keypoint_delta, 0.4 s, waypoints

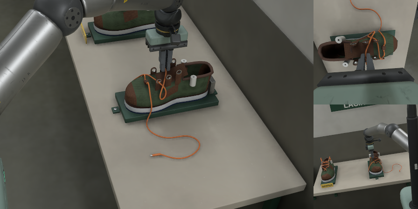R 64 795 1031, 1 100 -5, -95 0 -31, 5. Camera 932, 3 68 74, 100 -5 0

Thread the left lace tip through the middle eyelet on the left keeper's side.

R500500500514500504486500495
